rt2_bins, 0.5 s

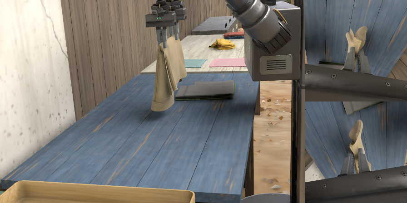R 441 -69 318, 0 0 -100, -99 15 0, 11. L 473 140 318, 0 0 -100, 99 -14 0, 8. Base. Camera 299 1840 580, 13 -95 -27, -99 -11 -7

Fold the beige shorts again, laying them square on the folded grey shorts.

0 128 128 129 128 128 130 242 128 128 128 128 128 128 243 51 128 127
